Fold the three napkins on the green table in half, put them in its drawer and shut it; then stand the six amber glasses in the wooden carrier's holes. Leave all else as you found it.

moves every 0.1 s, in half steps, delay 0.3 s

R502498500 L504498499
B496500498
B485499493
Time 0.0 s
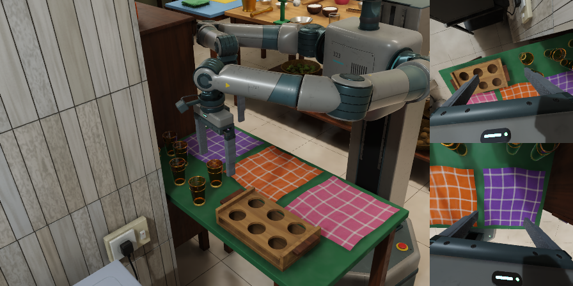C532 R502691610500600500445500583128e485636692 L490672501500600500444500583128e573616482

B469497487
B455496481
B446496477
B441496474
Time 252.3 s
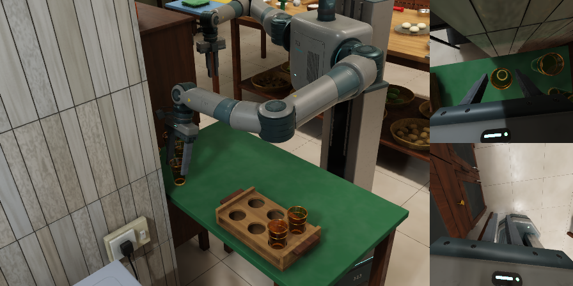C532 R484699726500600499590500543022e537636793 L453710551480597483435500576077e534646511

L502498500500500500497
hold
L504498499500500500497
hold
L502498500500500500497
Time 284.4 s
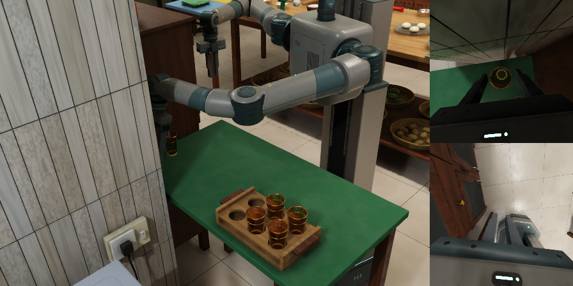C532 R484699726500600499590500543022e537636793 L429710573480597484435500576079e516647540

L502498500500500500497
hold
hold
L504498499500500500497
hold
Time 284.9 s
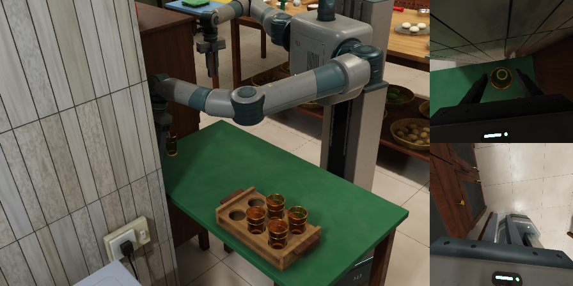C532 R484699726500600499590500543022e537636793 L429710573480597484435500576076e516647540

L504498498500500500497
hold
L502498500500500500497
hold
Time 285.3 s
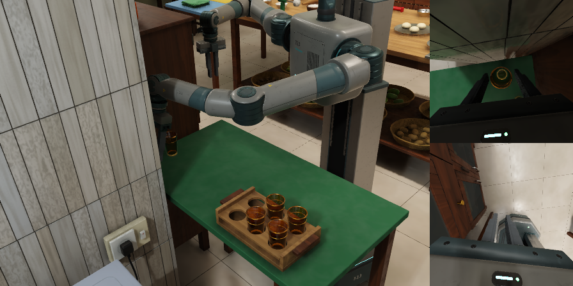C532 R484699726500600499590500543022e537636793 L429710573480597483435500576070e516647540

L502498500500500500497
hold
L502496500500500500497
hold
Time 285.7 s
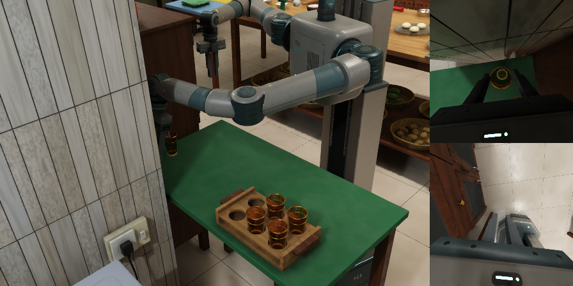C532 R484699726500600499590500543022e537636793 L429710573480597483435500576064e516647540

L502496500500500500497
hold
L504498498500500500497
hold
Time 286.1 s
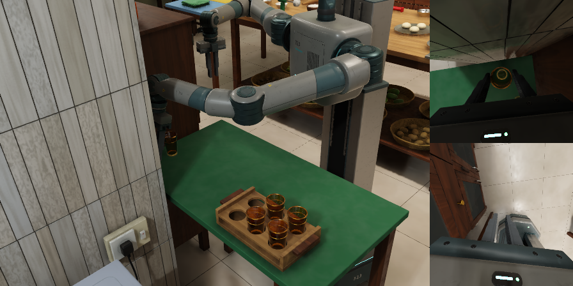C532 R484699726500600499590500543022e537636793 L429710573481597483435500576058e516647540

L504498499500500502497
hold
hold
L502498500500500500497
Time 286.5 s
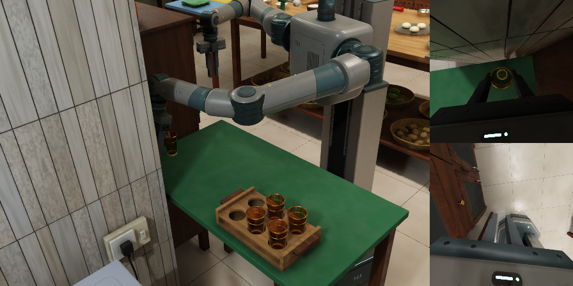C532 R484699726500600499590500543022e537636793 L429710573481597483435500576055e516647540

hold
hold
hold
L502484500
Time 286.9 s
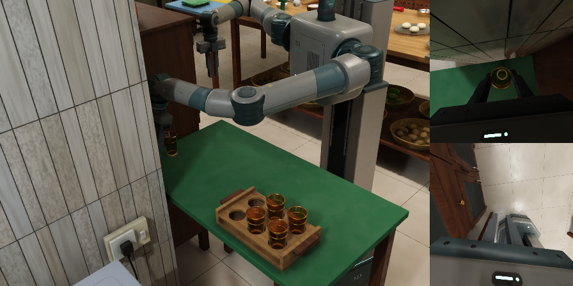C532 R484699726500600499590500543022e537636793 L429710573480597483435500576055e516647540

L504466501
L504440501
L510420503
L522406497500502500500
L535402491500506500500
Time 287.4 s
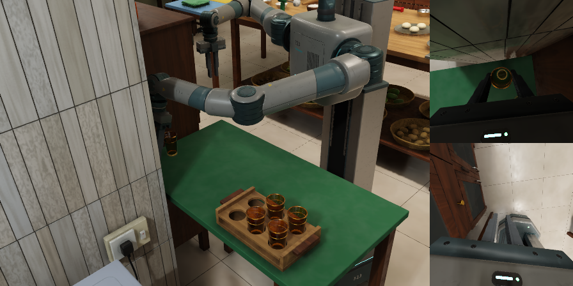C532 R484699726500600499590500543022e537636793 L429708573480597483435500576055e516645540

L552406479500510500500
L564418468500514500500
L575440452502518500500e546474416
L579462438500520500500e553486409
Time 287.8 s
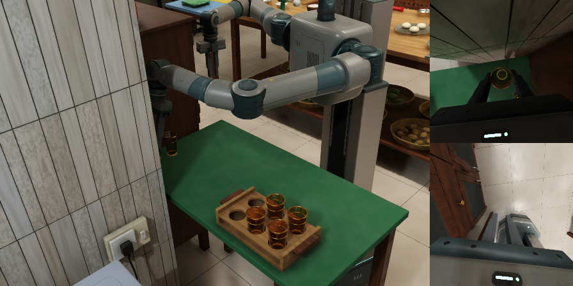C532 R484699726500600499590500543022e537636793 L432694572480597484437500577055e517638535

L579480427500522500500e562496403
L579492421500524498500e569504405
L578496417502522498500e575508406
L578496416502522498500
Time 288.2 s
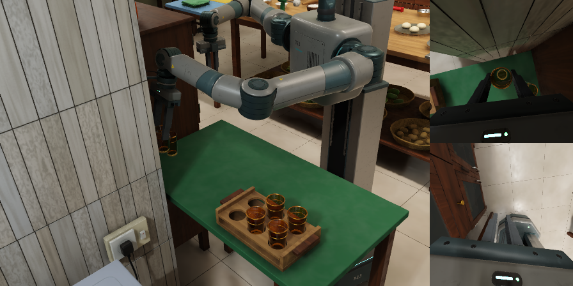C532 R484699726500600499590500543022e537635793 L443685565478596486444500583055e525635521

L576496416500520498500
L576496414500520500500
L574498414500520500500
L574496412500518500500
